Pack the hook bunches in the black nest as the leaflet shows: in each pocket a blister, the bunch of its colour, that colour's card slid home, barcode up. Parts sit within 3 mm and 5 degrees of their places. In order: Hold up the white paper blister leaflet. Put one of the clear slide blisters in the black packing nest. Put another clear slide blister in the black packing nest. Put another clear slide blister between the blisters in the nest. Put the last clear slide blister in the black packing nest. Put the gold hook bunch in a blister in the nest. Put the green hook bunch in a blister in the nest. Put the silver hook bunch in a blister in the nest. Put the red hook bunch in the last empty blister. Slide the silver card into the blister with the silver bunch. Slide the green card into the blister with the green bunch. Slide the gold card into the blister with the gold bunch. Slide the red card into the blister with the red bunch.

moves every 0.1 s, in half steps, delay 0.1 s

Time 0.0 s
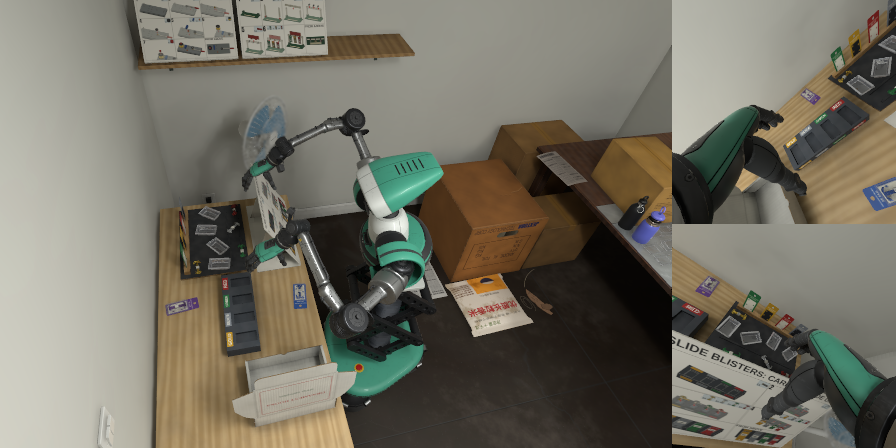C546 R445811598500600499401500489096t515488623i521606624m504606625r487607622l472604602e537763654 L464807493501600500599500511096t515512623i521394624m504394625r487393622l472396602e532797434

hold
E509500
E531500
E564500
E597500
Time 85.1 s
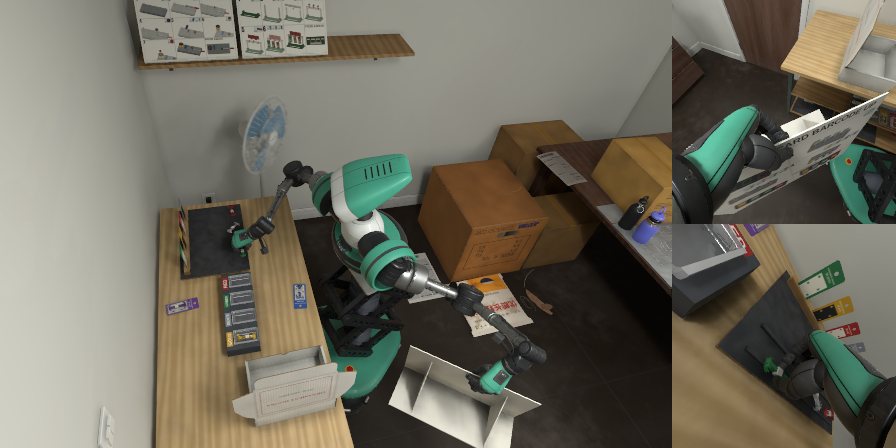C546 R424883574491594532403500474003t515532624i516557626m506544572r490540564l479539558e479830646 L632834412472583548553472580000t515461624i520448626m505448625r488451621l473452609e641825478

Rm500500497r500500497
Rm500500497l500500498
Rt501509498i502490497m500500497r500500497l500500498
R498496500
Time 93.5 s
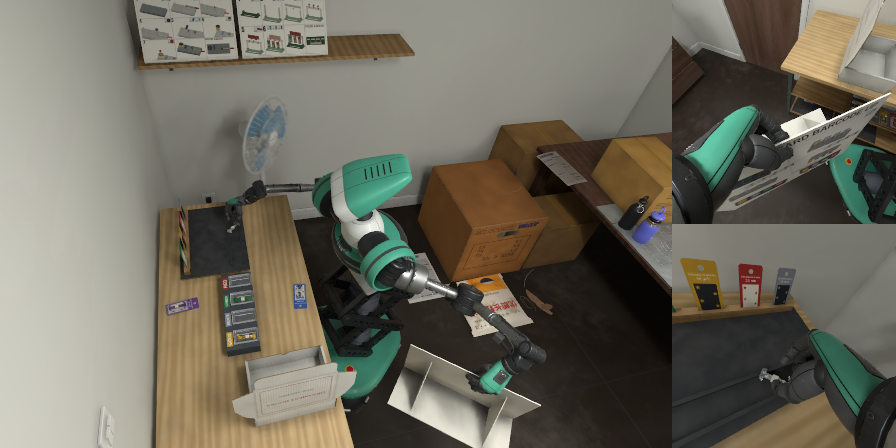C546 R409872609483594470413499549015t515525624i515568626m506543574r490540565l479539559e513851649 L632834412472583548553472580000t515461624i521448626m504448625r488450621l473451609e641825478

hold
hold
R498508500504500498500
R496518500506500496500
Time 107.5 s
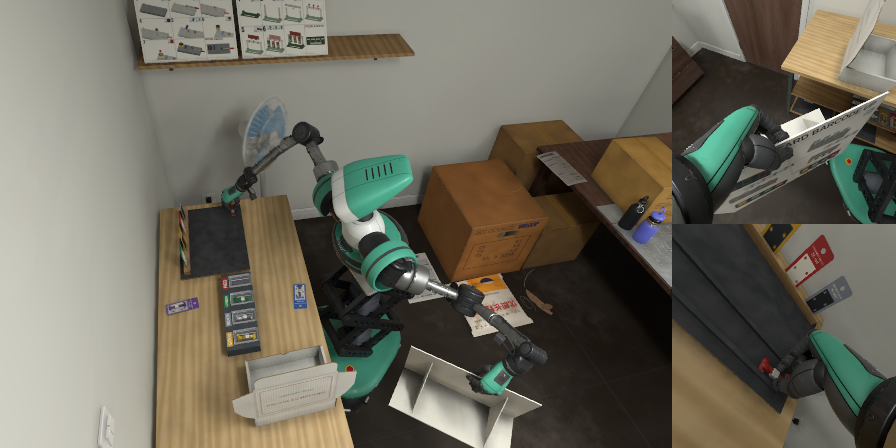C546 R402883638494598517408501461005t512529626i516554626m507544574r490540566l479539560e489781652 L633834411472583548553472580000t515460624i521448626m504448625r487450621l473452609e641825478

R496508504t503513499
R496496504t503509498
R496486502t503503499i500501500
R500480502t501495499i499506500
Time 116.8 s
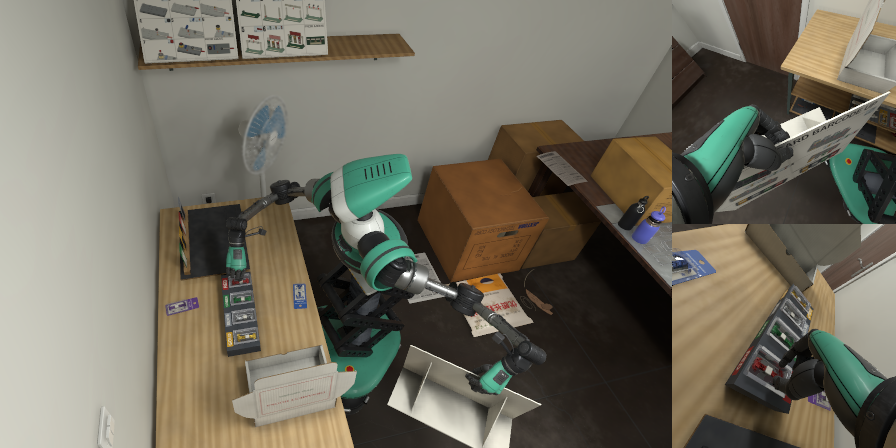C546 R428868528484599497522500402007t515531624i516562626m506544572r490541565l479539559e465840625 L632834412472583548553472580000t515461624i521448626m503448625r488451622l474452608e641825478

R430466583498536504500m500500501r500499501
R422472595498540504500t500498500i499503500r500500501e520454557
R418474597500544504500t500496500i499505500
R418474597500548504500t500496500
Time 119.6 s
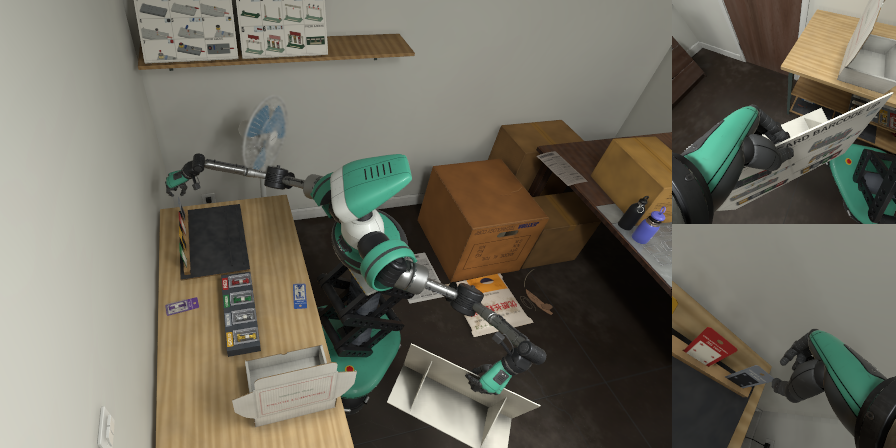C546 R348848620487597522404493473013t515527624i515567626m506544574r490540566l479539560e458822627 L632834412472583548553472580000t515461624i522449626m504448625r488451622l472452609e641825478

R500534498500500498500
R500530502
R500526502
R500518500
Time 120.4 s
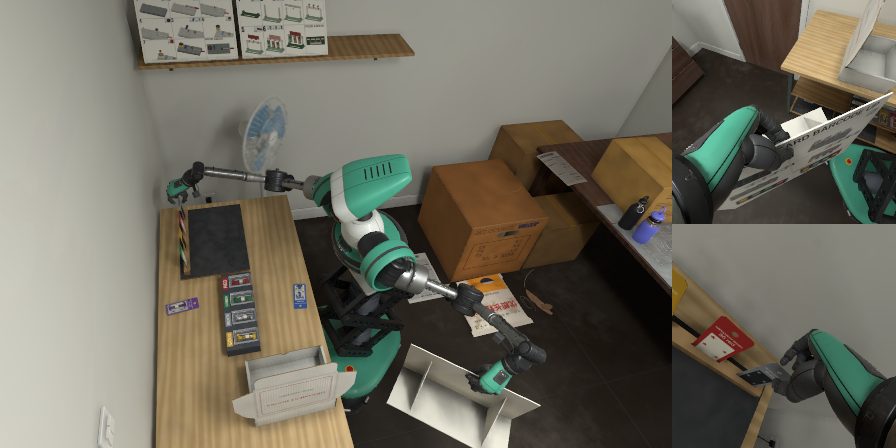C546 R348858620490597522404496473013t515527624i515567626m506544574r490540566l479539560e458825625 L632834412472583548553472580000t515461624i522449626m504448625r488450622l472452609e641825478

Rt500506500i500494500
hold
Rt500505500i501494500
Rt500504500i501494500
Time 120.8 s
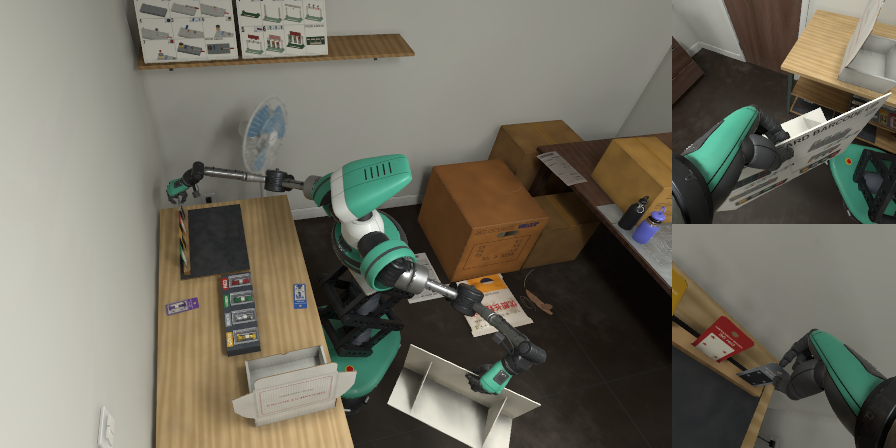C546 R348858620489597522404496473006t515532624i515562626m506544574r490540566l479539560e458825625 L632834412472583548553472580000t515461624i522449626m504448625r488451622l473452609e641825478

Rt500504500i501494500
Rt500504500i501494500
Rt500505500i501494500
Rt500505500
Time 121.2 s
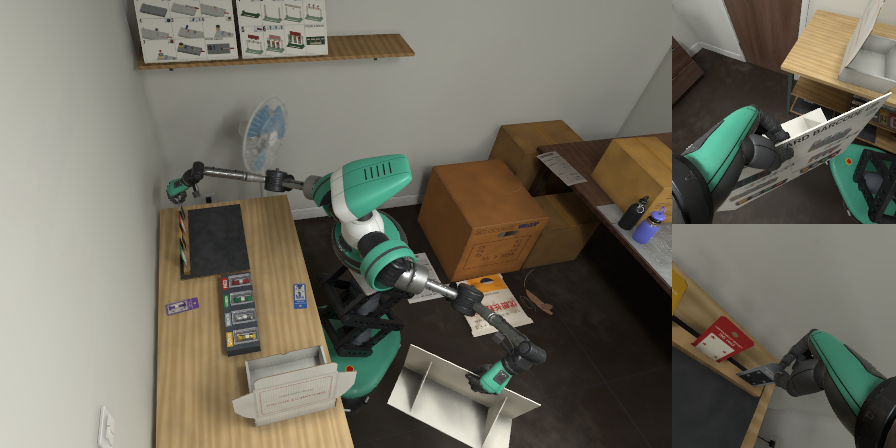C546 R348858620489597522404496473000t515537624i516555626m506544574r490540566l479539560e458825625 L632834412472583548553472580000t515461624i522449626m504448625r488451622l473452609e641825478

Rt500505500i500497499
Rt500503499i500496499r500500499
Rt500504498i500495499m500500498r500500497l500500498
Rt500505498m500500497
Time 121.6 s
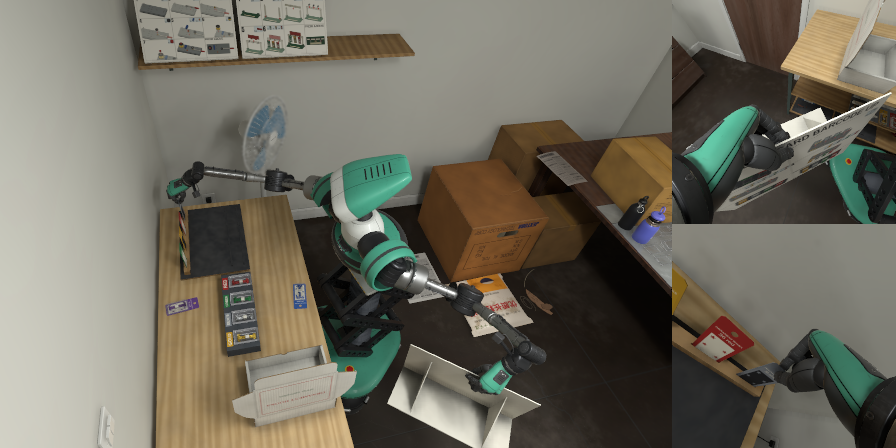C546 R348858620489597522404496473000t515539625i517550625m506544574r490540566l479539560e458825625 L632834412472583548553472580000t515461624i522449626m504448625r488451622l473452609e641825478

R500496500m500500497r500500497l501500497
R500476500t500504498i500498499m500500497r500500497
R498450502
R498424502500500504500m500500498r500501498l500501498e496470504
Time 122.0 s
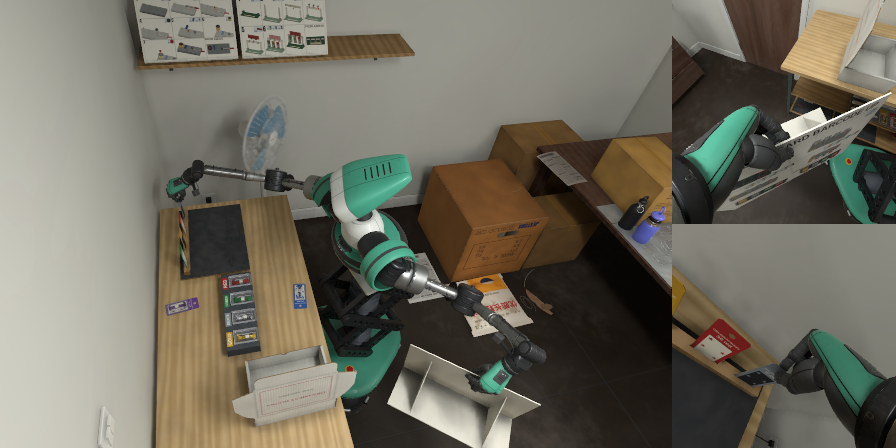C546 R348854620489597522404496473000t515539624i517548625m506544570r490540562l479539556e458824625 L632833412472583548553472580000t515461624i522449626m504448625r488451622l473452609e641825478

R498406500498502510500
R500390500495502514500
R504384494495502516500
R517392471495502518500
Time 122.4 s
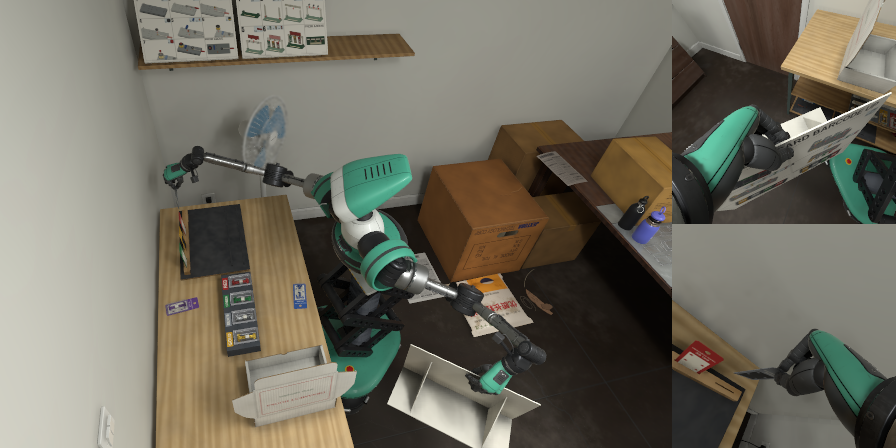C546 R348833620482596520404487474000t515538624i517547624m506544568r490541560l479540555e457818627 L632834412472583548553472580000t515461624i522449626m504448625r488451622l473452609e641825478

R531410439495502518500
R542440414495502518500
R550464396495502520500 Lt504472487l499500500
R555486388495502520500e519514523
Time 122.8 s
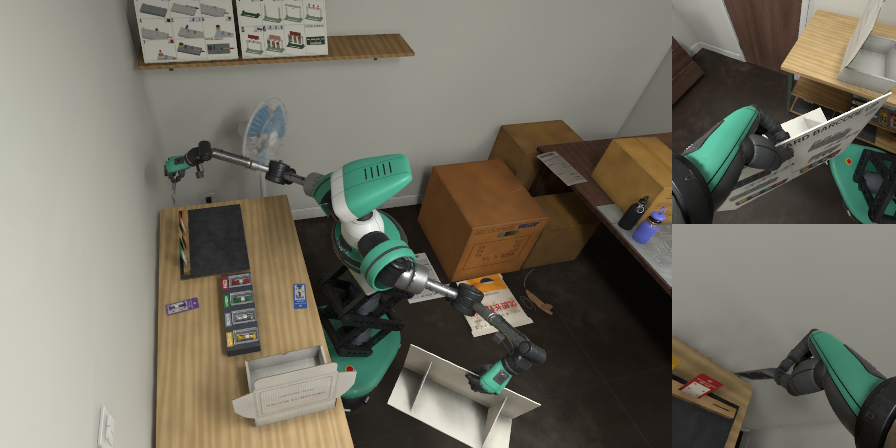C546 R355815605469593518407473477000t515538624i517547624m506544568r490541560l479540555e460817631 L632834412472583548553472580000t515461624i522449626m504448625r488451622l473452609e641825478

R557496388493502518500
R563502391493502518500t501506499
R571504393493502520500
R578504399495502522500
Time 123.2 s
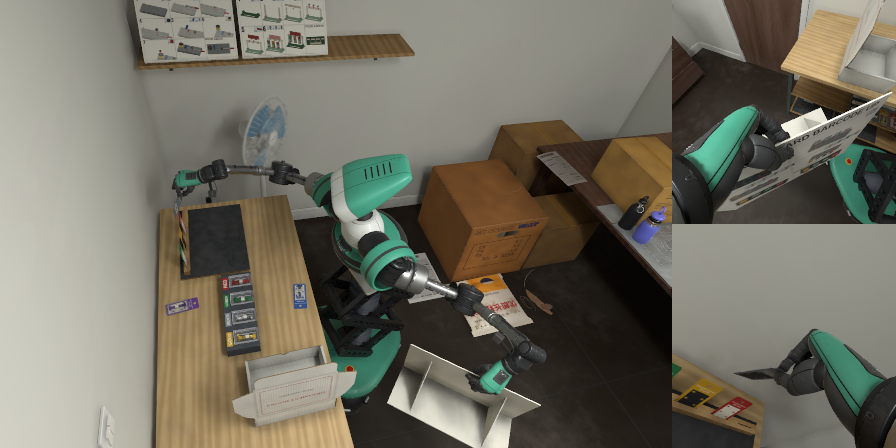C546 R368814581455588515411458480000t515538624i517547624m506544568r490541560l479540555e463821634 L632834412472583548553472580000t516461624i522449626m504448625r488451622l472452609e641825478

R584504405495502520500 Lt503472487m500501500l501500500
R592504412493502520500
R597504418493502520500e495522484
R603504424495502520500
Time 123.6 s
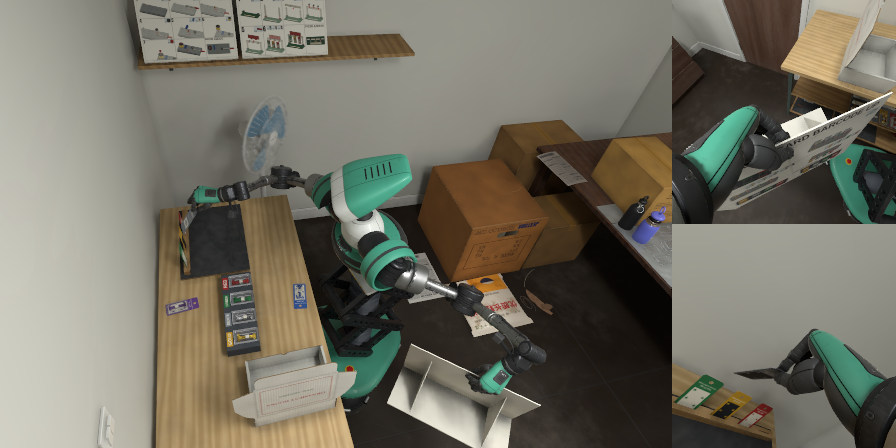C546 R387814561441580512419443483000t515538625i517547624m506544568r490541560l479540555e463826633 L632834412472583548553472580000t516461624i522449626m504448625r488451622l473452609e641825478

R607504430495502520500
R611506437495502520500
R613508441495502520500
R612514443495502518500e481534435
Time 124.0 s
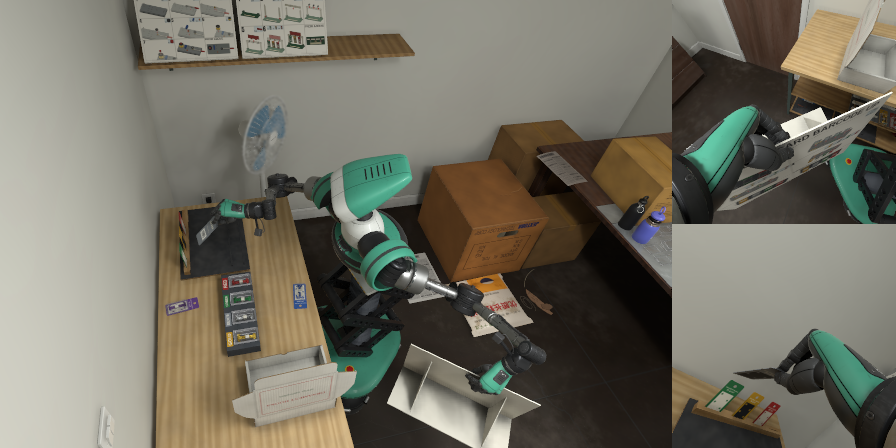C546 R410814547429570509429430487000t515538625i517547624m506544568r490541560l479540555e461832626 L632834412472583548553472580000t516461624i522449626m504448625r488451622l473452609e641825478

R612524445495504518500e483534427
R606542446495504518500e503562418
R598560452495502518500e537600423
R584584461495502516500e572616451
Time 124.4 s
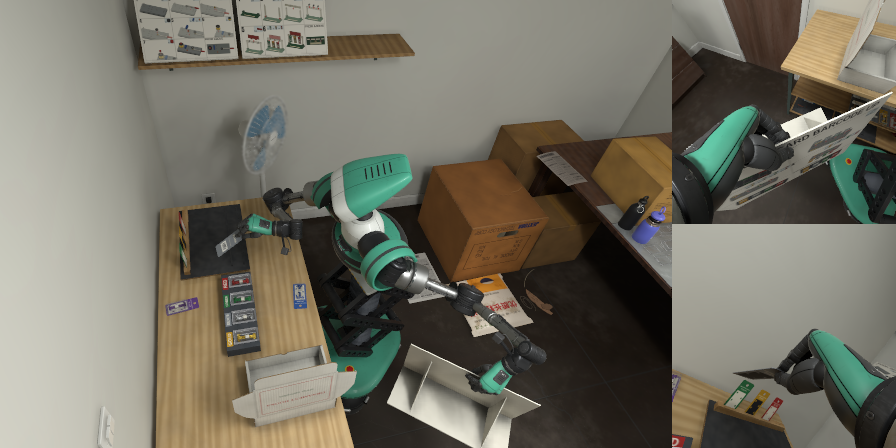C546 R434820536420560508440420492000t515538625i517547624m506544568r490541560l479540555e460841611 L632834412472583548553472580000t516461624i522449626m504448625r488451622l473452609e641825478

R565598471497502516500e593608482
R545598480497502514500e598584508
R526592489498502512500e591562522
R512572495e571538523
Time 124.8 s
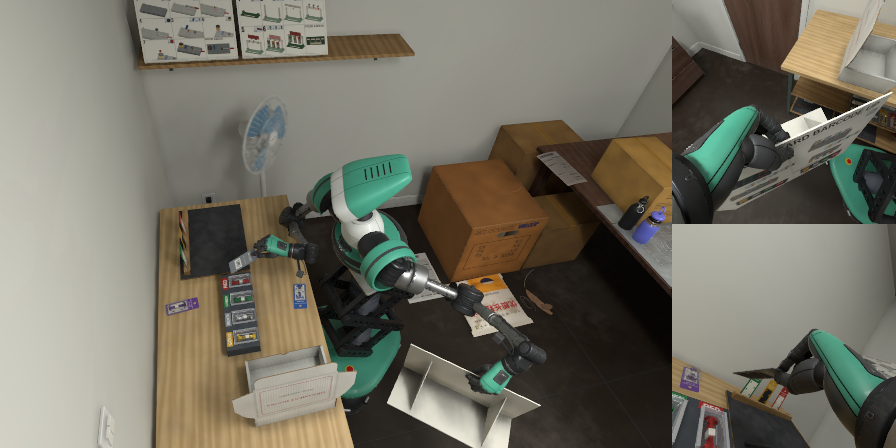C546 R446840530414551507449414495000t515538625i517547624m506544568r490541560l479540555e477863606 L632833412472583548553472580000t516461624i522449626m504448625r488451622l473452609e641825478

R504554498500500504500e549524518
R502528500e526512509
R500510500e510504502
hold
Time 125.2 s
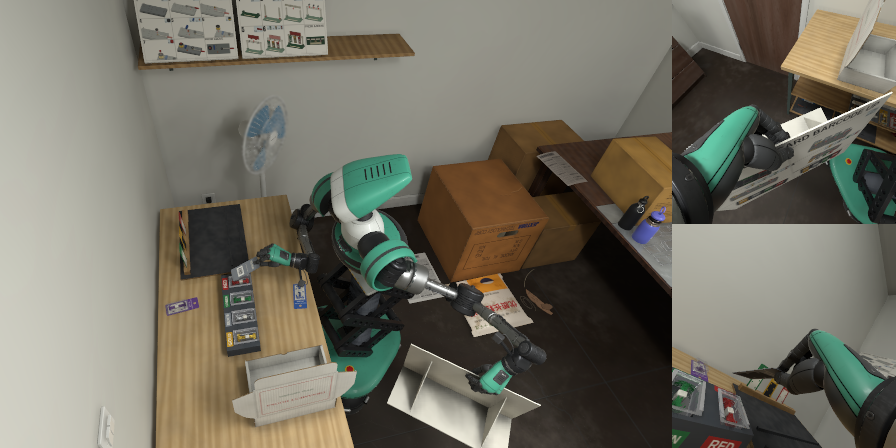C546 R447849530413548507452413496000t515538625i517547624m506544568r490541560l479540555e489869610 L632834412472583548553472580000t516461624i522449626m504448625r488451622l473452609e641825478

Lm500502499
hold
B498506500
B496517501
B494526501
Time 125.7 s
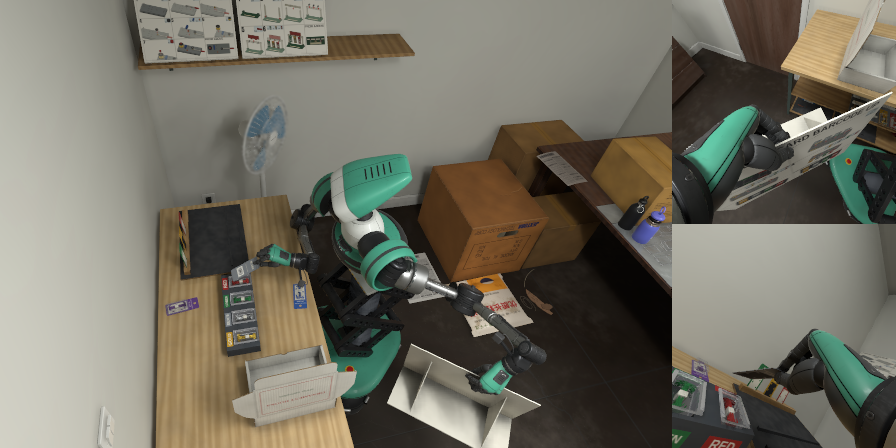C546 R447850530413548507451413496000t515538625i517547624m506544568r490541560l479540555e490869609 L632833412472583548553472580000t516461624i522449626m504448625r488451622l473452609e641825477

B493530501
B492529501
B494523501
B497513500
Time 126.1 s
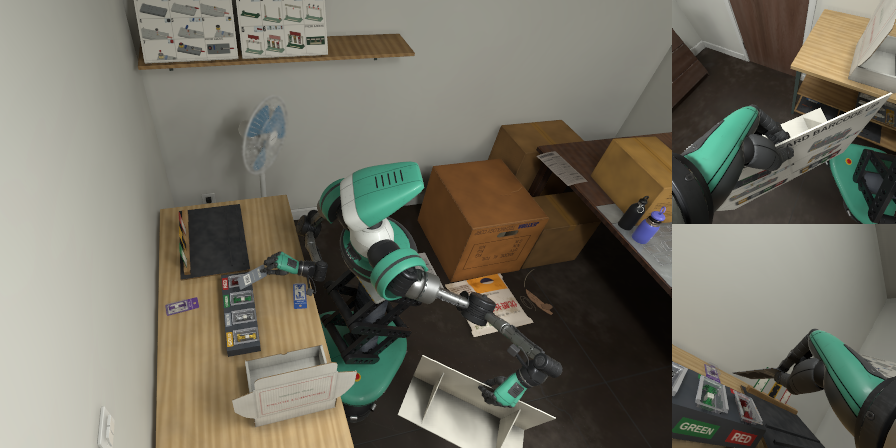C546 R456849519413548507452413495000t515538625i517547624m506544568r490541560l479540555e498869599 L642834401472583548553471580000t516461624i522449626m504448625r488451622l473452609e650825468

hold
hold
hold
hold
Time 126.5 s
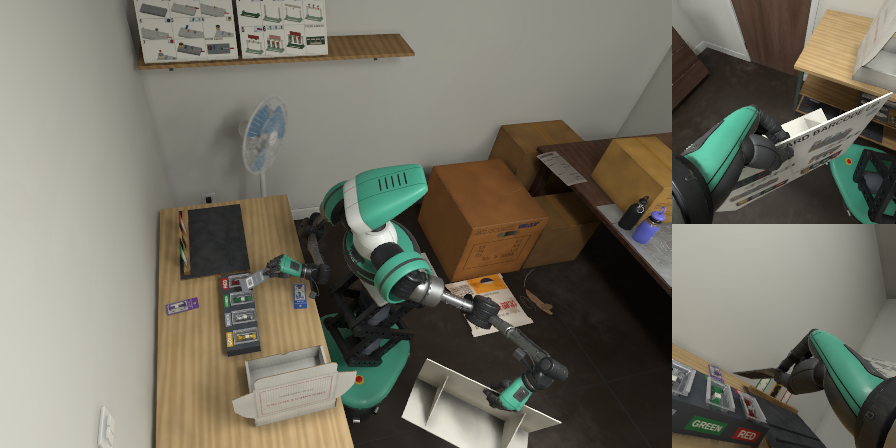C546 R458850517413548507451413496000t515538625i517547624m506544568r490541560l479540555e500869597 L644833400472583548553472580000t516461624i522449626m504448625r488451622l473452609e652825466

R506498494
R517498483e527518479
R532500465e546530456
R552500446e563536435
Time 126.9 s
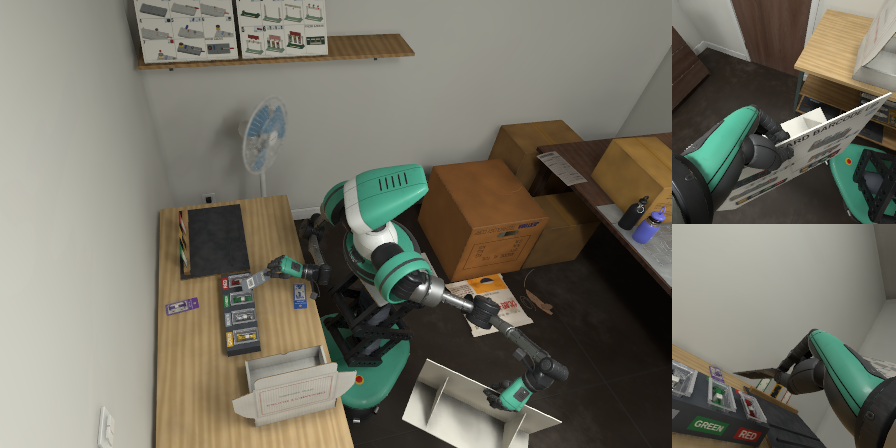C546 R460849515413548507451413495000t515538625i517547624m506544568r490541560l479540555e502871595 L644834399472583548553472580000t516461624i522449626m504448625r488451622l473452609e652825466

R565500433e560530423
R563506429e544518422
R553514432e529508431
R532520449
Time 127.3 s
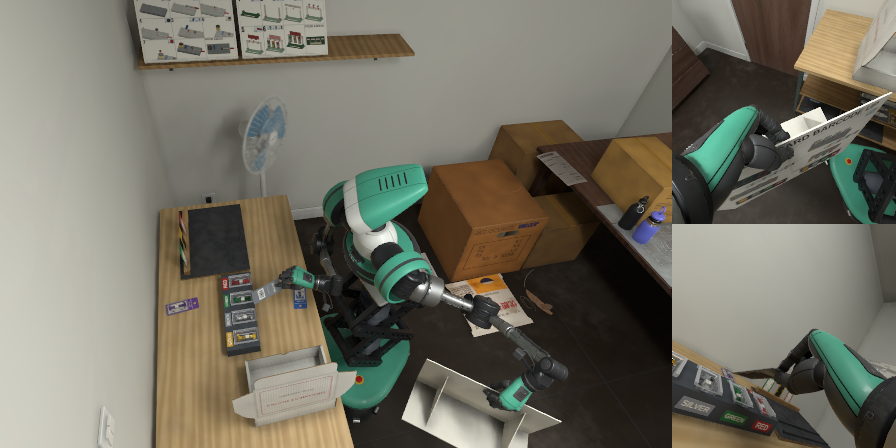C546 R472850502413548507451413496000t515538625i517547624m506544568r490541560l479540555e514877579 L644834399472583548553472580000t516461624i522449626m504448625r488451622l473452609e652825466

R513524469
R503518486
R500506496
hold
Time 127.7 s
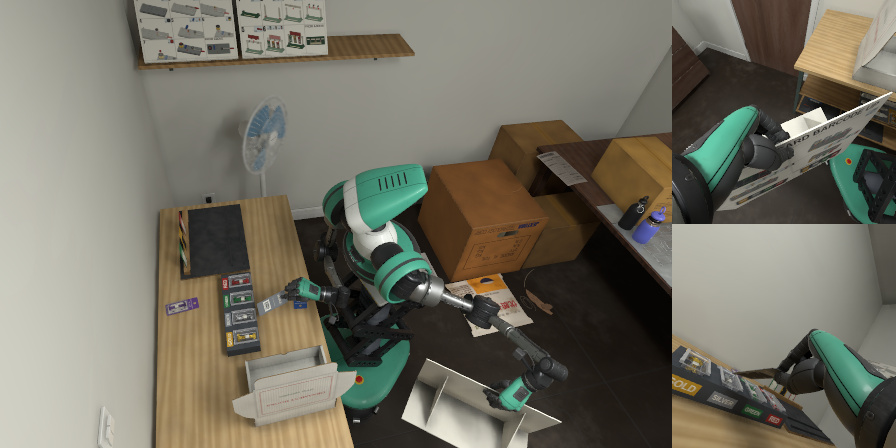C546 R477854494413548507452413496000t515538625i517547624m506544568r490541560l479540555e517877572 L644834399472583548553472580000t516461624i522449626m504448625r488451622l473452609e652825466

hold
hold
hold
hold
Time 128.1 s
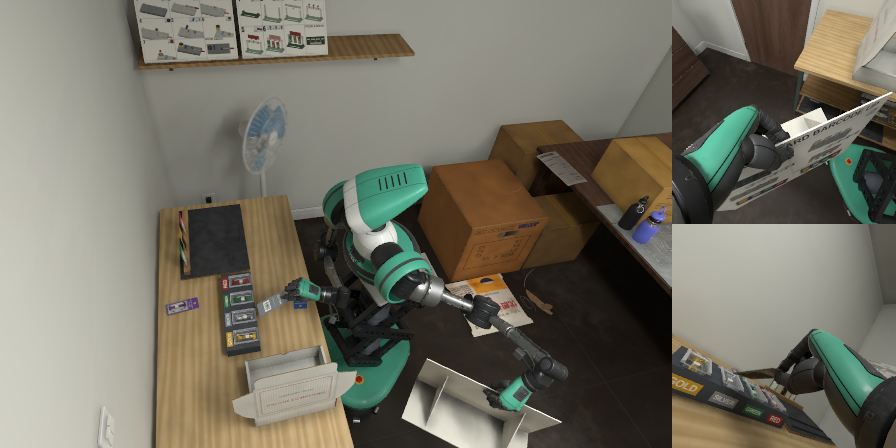C546 R477854494413548507451413495000t515538625i517547624m506544568r490541560l479540555e517877572 L644834399472583548553472580000t516461624i522449626m504448625r488451622l473452609e652825466

R498500502
hold
hold
hold
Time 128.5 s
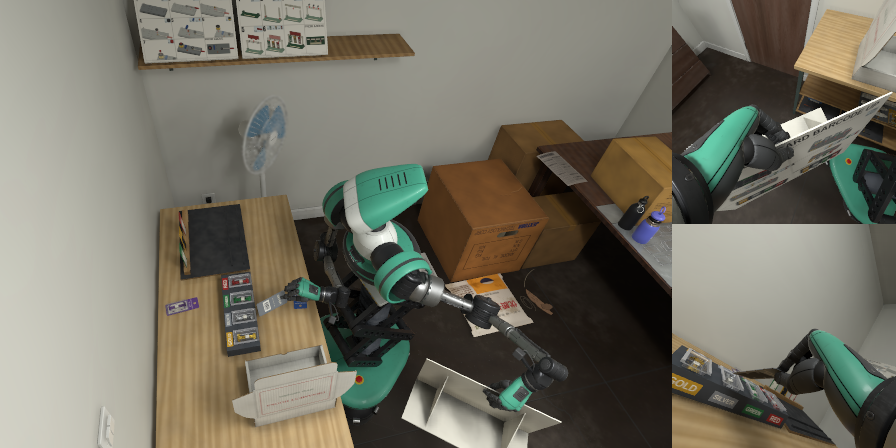C546 R477854494413548507451413495000t515538625i517547624m506544568r490541560l479540555e517877573 L644834399472583548553472580000t516461624i522449626m504448625r488451622l473452609e652825466

R496512502494508502500
R494524502486514503500
R494528498482516503500
R496524498484516503500e523502479
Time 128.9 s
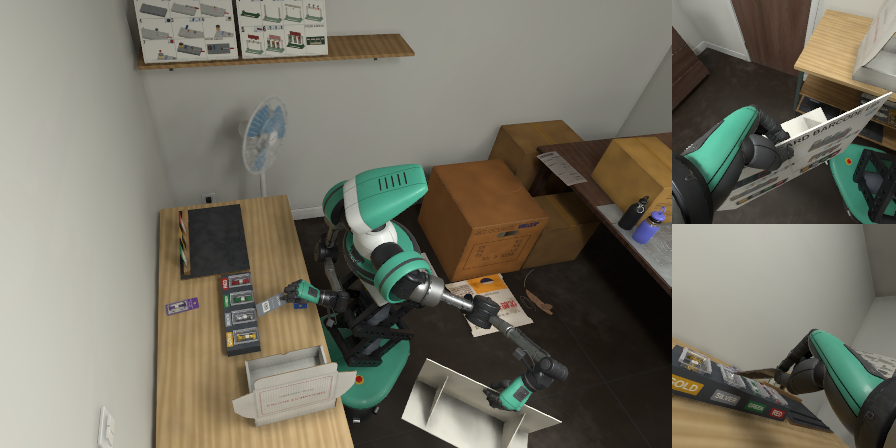C546 R476858494413548510453412505000t515538625i517547624m506544568r490541560l479540555e518877571 L644834399472583548553472580000t516461624i522449626m504448625r488451622l473452609e652825466

R496518500490510502500e529504489
R498516502e522504499
R494512502e510502502
R492510500
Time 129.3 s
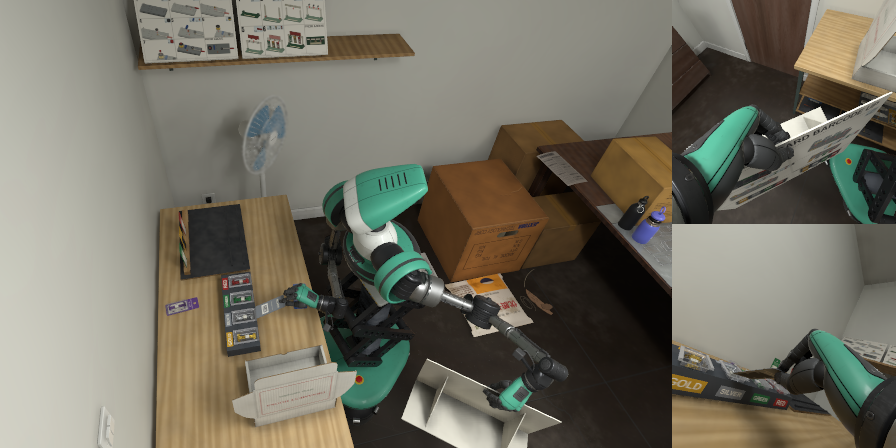C546 R475861494413547512454412513000t515538625i517547624m506544568r490541560l479540555e522878569 L644834399472583548553472580000t516461624i522449626m504448625r488451622l473452609e652825466

R492508498
R494508498
R500512500
R506518502
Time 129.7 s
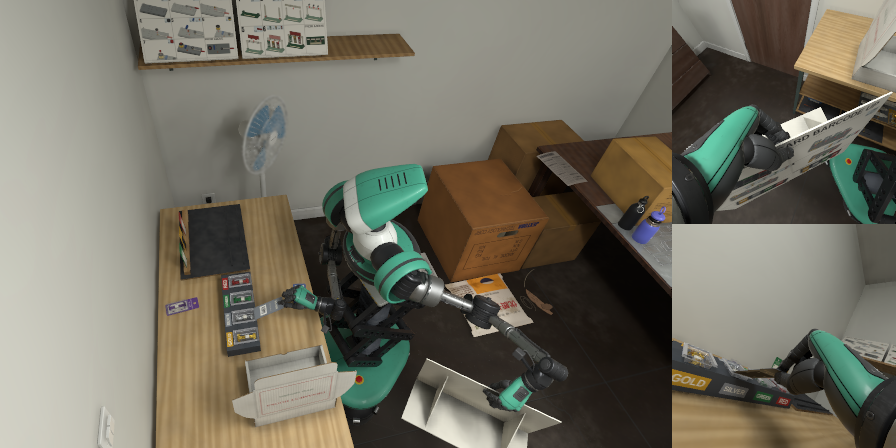C546 R474864493413548512454412513000t515538625i517547624m506544568r490541560l479540555e523878569 L644834399472583548553472580000t516461624i522449626m504448625r488451622l473452609e652825466

R508524504
R508526504
R506524502
R504520500
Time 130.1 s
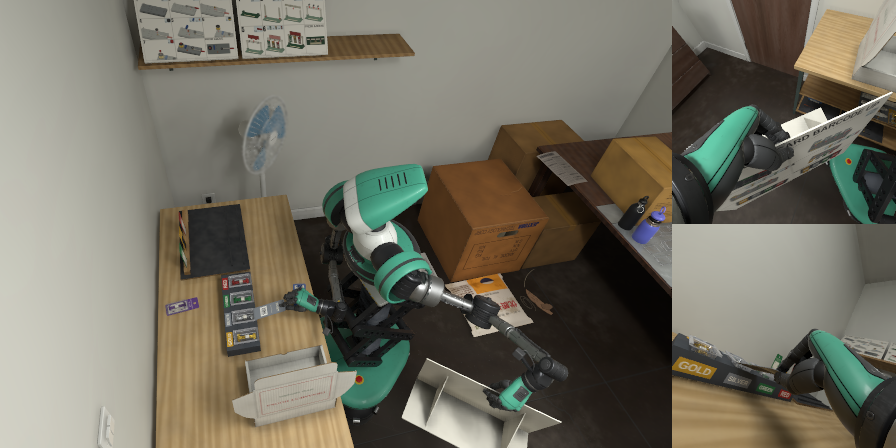C546 R475869494413547512454412513000t515538625i517547624m506544568r490541560l479540555e524878570 L644834399472583548553472580000t516461624i522449626m504448625r488451622l473452609e652825466

R502520500
R498522500
R494518500
R492514500
